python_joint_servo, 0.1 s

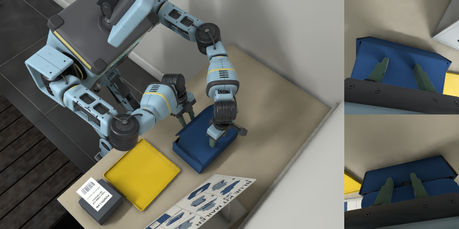R joints 121 9 -102 108 -118 87 110, 476 18 77, 46 -5 -89, 13 99 0, 40. L joints 125 1 -105 53 103 -82 44, 622 10 107, 3 0 -100, -12 -99 -1, 59. Torso joints 385. Base. Camera 822 -627 1330, -29 43 -86, 80 60 3
right.servo_j([2.111, 0.150, -1.777, 1.891, -2.057, 1.521, 1.925])
right.gripper.move(0.040)
left.servo_j([2.187, 0.009, -1.832, 0.920, 1.799, -1.423, 0.765])
left.gripper.move(0.059)
torso.move(0.385)
base.move(0.000, 0.000, 0.000)

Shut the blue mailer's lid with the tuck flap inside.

right.servo_j([2.136, 0.171, -1.733, 1.850, -2.001, 1.515, 1.851])
left.servo_j([2.176, -0.002, -1.831, 0.894, 1.805, -1.436, 0.746])
left.gripper.move(0.060)
